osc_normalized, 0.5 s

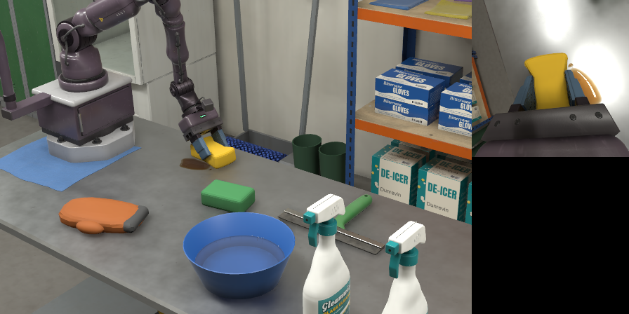R 346 111 30, 64 -11 -76, -18 -98 -1, 48. Camera 1571 -1219 926, -58 67 -45, 77 64 -5

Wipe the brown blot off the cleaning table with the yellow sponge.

[-0.068, -0.333, 0.000, 0.000, 0.000, 0.000, 0.02]
